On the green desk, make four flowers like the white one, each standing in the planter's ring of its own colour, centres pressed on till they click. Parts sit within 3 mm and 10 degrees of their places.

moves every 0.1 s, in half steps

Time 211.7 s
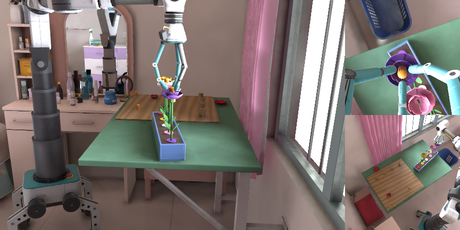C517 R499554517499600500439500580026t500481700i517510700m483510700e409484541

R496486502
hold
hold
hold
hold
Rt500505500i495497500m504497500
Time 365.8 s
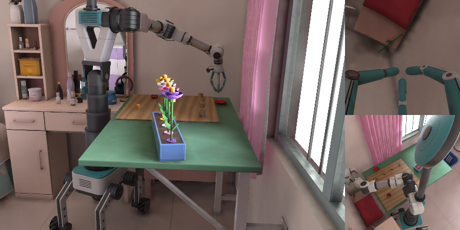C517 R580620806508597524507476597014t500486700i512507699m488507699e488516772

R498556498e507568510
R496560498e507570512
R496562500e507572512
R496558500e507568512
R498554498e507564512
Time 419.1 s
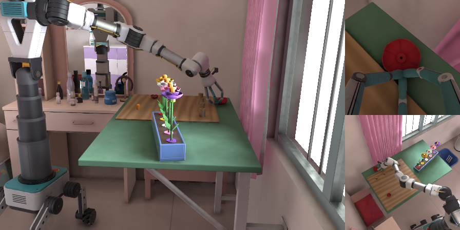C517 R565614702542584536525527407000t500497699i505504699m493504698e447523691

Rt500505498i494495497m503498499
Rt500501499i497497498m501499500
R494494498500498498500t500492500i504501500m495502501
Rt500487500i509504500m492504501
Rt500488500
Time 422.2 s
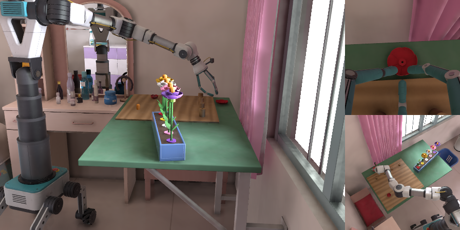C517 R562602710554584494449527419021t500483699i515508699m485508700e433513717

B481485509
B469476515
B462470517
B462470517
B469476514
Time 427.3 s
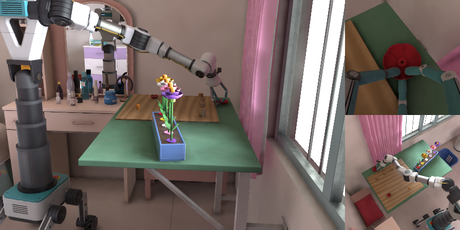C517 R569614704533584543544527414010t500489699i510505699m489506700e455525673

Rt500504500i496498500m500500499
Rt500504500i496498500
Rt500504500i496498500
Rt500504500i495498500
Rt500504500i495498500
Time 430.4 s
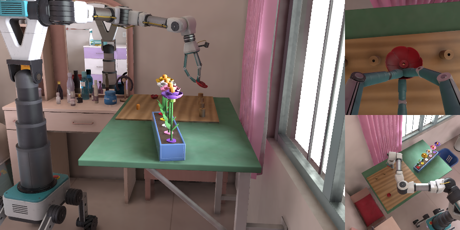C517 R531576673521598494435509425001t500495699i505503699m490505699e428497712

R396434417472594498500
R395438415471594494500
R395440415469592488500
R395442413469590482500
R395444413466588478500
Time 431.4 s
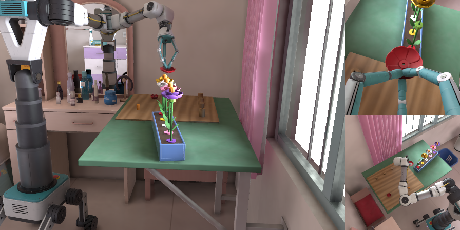C517 R492555638506582443406523523001t500495699i505503699m490505699e406510722

R458488447483532483500
R475494466t500503499i495497498m504498499
R487496481
hold
hold
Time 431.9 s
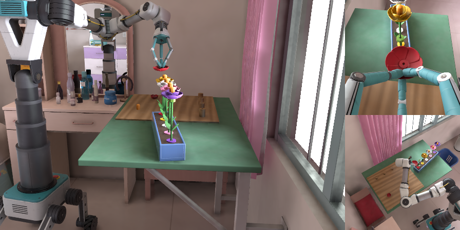C517 R487553631503577436412532534002t500495699i505503700m490505699e405515721

hold
hold
hold
R500498498
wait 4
R499498480500496500500
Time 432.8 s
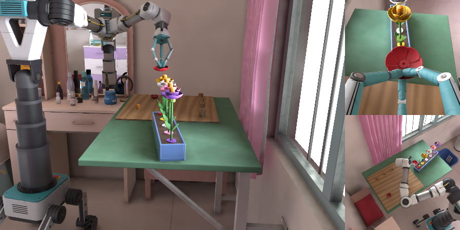C517 R487553631503577436412532534002t500495699i505503700m490505699e405516721

R499498462498492502500
R501500436496484502500
R502500418494480504500
R503500406492476505500
R503500406492476505500
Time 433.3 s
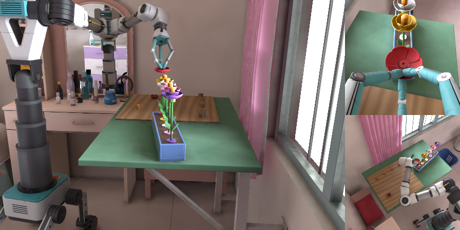C517 R488554620507575435408531525002t500495699i505503700m490505699e408517720

R502500420492480505500
R499502436494484502500
R499502460
hold
R497504490
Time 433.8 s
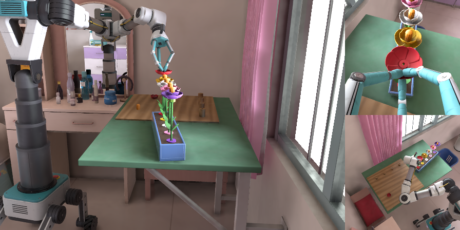C517 R489554608513573433405529514002t500495699i505503700m490505699e412518717

R498508496
R496512498
R496512498
hold
R498504498
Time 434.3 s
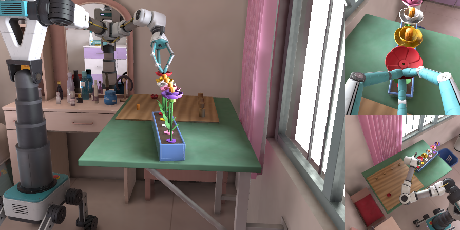C517 R489556608513573433405529514002t500495699i505503700m490505699e412520717

hold
hold
hold
hold
R496504498t500507497i490495495m509495496
R496512498t500510496i486492494m514493495
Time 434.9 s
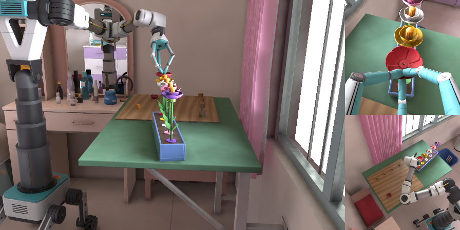C517 R489557608513573433405529514002t500495699i505503700m490505699e412520717

R496516498i485492493m514493494
R498516498t500507497i489494495m510494496
Rt500502499i496498499m503498499
R498506498t500499500i501500500m499500500
Rt500498500i501501500m498501500
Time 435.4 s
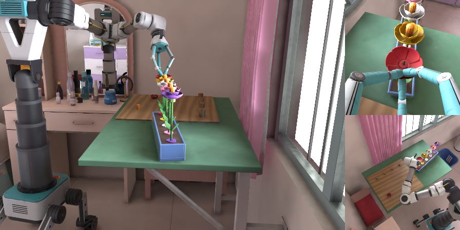C517 R489560608513573433405529514002t500495699i506503700m490505699e411521717

Rt500498500i502501500m498501500
Rt500498500i502501500m498501500
Rt500493500i506504500m496503500
Rt500490501i508505500m494504501
Rt500491501
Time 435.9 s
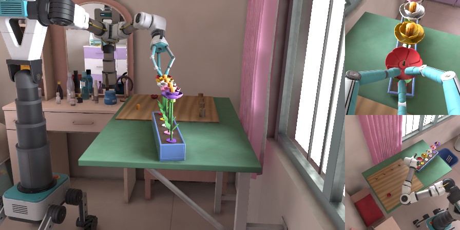C517 R489560608513573433405529514016t500487699i512507700m485508699e411521717

Rm499501500
Rt500498500m502500500
R496496502
R495486516
R493474537500498502500
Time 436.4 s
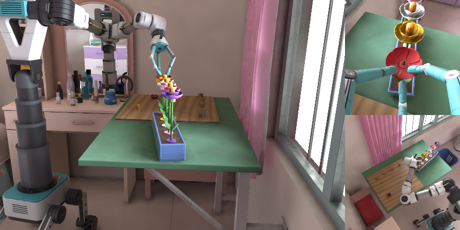C517 R489560608513573433405529514023t500482700i515509700m485509700e411521717

R489458569502494506500
R487448601503486514500
R487452629508470527500
R487464645511456541500
R487482651514440551500
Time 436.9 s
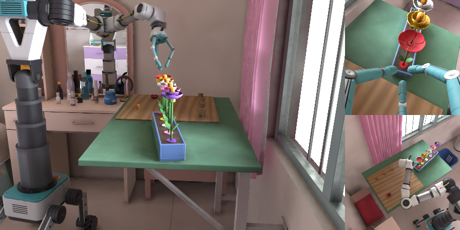C517 R487552630512578438401515499023t500482700i515509700m485509700e402513723

R487496649516432557500t500497500i502501500m498501500
R487508645518424557500t500492500i507504500m493504500
R486518641520420557500t500487500i512507500m488506500
R484526638522416555500t500485500i514508500m486508500
R484532634522412551500m490505500
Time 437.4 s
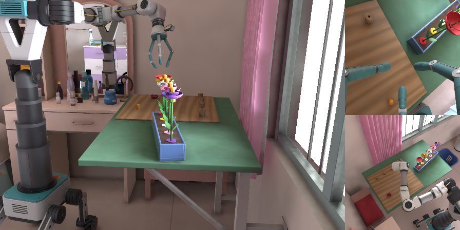C517 R485556659509588453415482450053t500466700i529516700m472516700e393498727

R484538632524410548500
R484544632523408544500
R484550630525408540500
R483556628525406536500
R481560626526406532500
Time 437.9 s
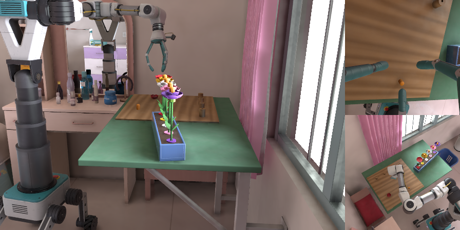C517 R482566686505596472467475409059t500464700i531518700m469518700e388488728

R479566624526406528500
R477572624528406524500
R477580622528408520500
R475590620527412516500
R472598614525418512500
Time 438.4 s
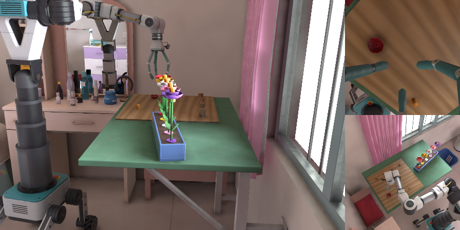C517 R479582711502600491529491405059t500464700i531518700m469518700e387487728

R471600602521432508500
R470596584516448505500
R475580562512468501500
R479560542
R486536523504492500500
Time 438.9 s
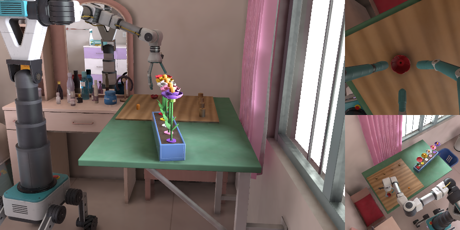C517 R474598726500600499555500416059t500464700i531518700m469518700e386495728

hold
hold
R496500498
hold
hold
R498514496502502500500
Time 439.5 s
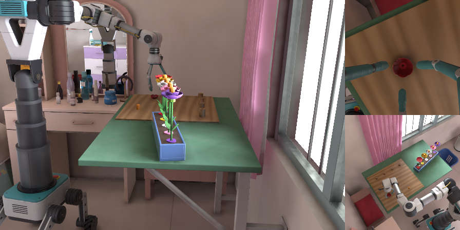C517 R474600727500600500555500417059t500464700i531518700m469518700e385496728

R498530496502504500500
R498544496502506500500
R498548498t500501500i499500500m501500500
R498544498t500505499i494496499m507497499
R498536498t500502500i498499500m502499500
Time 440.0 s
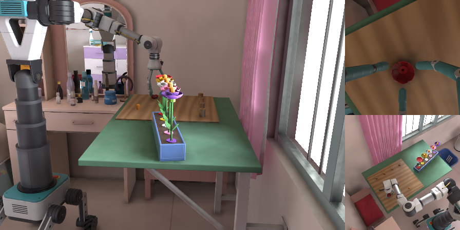C517 R474608727500600501553501415053t500467699i528516699m472516699e387501728

R498522498
hold
hold
Rt500503500i497499500m503498500
R498498498t500505500i495497500m505497500
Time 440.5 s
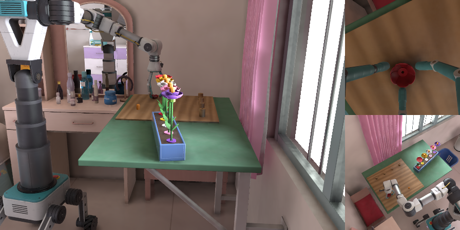C517 R474611727500600501553501415051t500468700i528516700m472516700e387503728

Rt500505500
Rt500505500i496497500m505497500
Rt500503499i497498499m503498499
Rt500505499i493496498m507496498
hold
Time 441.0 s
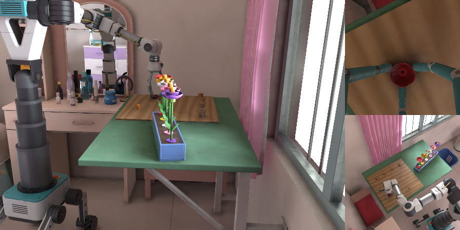C517 R474611726500600501553501415042t500472699i524514699m476514699e387503728

Rt500506499i492496498m507496498
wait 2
R498478500t500504499i494497499m506496499
R500456498t500503499i495497499m505497499
R507426487500506500500i496497499m504497499
R516404471500514500500
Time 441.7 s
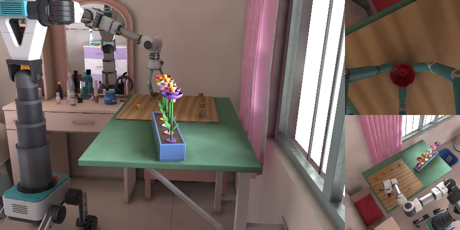C517 R474606726500600501553501415042t500472699i524514699m476514699e386500728

R524388444498530500500t500503500i496498499m504498499
R530380418498546500500t500502500e534428494
R528382394498562500500m503498499
R525390378498574500500
R522402366498580500500i497499499
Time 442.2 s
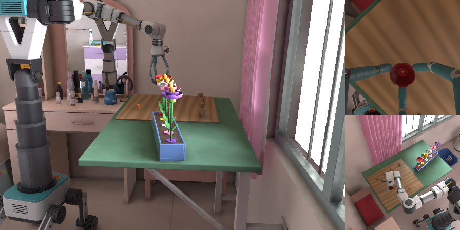C517 R479587714501600500530500405043t500472699i524514699m476514699e391487727

R520412362498584498500
R518418360498586498500
R516424358498588498500
R513428357498590498500
R511434355498590498500
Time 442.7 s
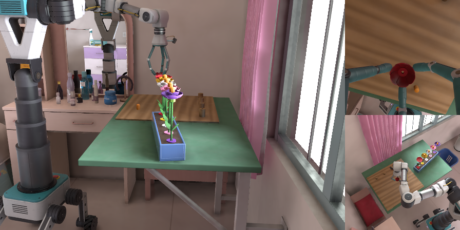C517 R483570685501600499469500405043t500472699i524514699m476514699e400478724

R509438353500592498500
R509442353500592498500
R509444353500592498500
R509448353498592498500
R507452351498594498500
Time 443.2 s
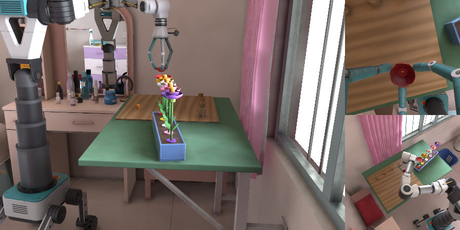C517 R486559657502600499420501440043t500472699i524514699m476514699e414473718

R507454351498594496500
R505458351500594496500
R505462351500594496500
R505468351500594496500
R505474355500594496500
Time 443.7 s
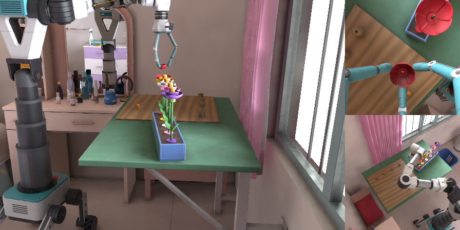C517 R488551629502600497400502499043t500472699i524514699m476514699e432472706

R504482367500586496500
R504492385500574496500
R502504414500556496500i497498500m503499500
R500514442498538496500
R498514468498522498500
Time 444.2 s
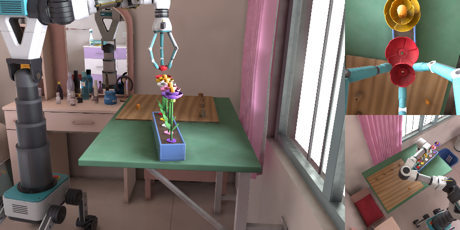C517 R489551608503600496411504544043t500472699i524514700m476514700e445473694

R497508484m503498499
hold
hold
hold
hold
R501500482500508500500
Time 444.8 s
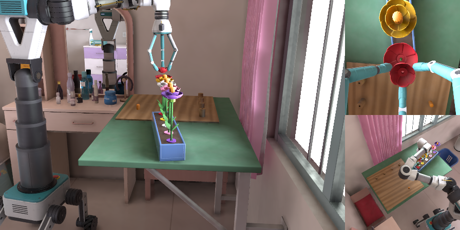C517 R489552606503600495413505548043t500472699i524514700m476514700e446474693

R506502467500514500500
R505508464500514500500
R504514472
R501516484
R499516492500502498500
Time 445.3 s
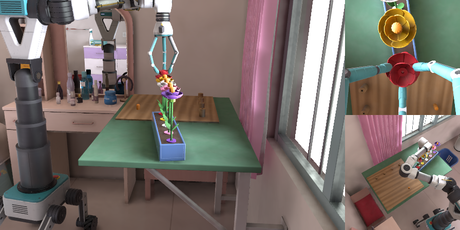C517 R490554601502600495416505554043t500472699i524514700m476514700e449475689

hold
hold
hold
hold
R496504498t500504499i494497499m505497499
R498508498t500509498i488494497m511493497
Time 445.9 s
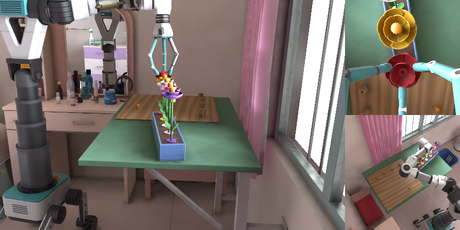C517 R490556601503600495416505554042t500472699i524514700m476514700e450475689

R498512498t500515496i480489494m519488494
R498512498t500513497i483491495m516490495
Rt500503499i495497499m505497499
R496502500t500498500i501500500m499501500
R496494500t500497500i502501500m498501500
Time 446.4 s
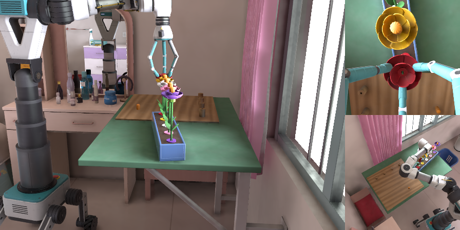C517 R490558601503600495416505554043t500472699i525514700m476514700e450476689

R498488500t500497500i502501500m497501500
R498486498t500497500i502501500m497501500
R498486498t500494500i505503500m495503500
R496488498t500493501i507504500m493504500
hold
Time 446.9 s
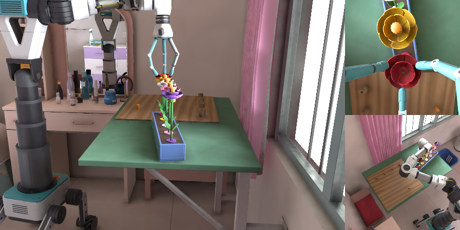C517 R490556601503600495416505554059t500464700i531518700m469518700e450476689

Rt500497500
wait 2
R498498498
R498494498
R498478498
R498456502500502500500
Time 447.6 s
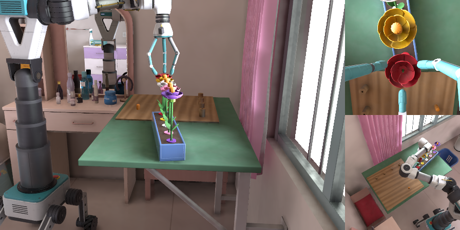C517 R490555601503600495416505554063t500462699i533519700m467519700e449475689

R495434518502510500500
R491424539502520500500
R481444570504538500500
R467476599504554500500
R455520618504568500500
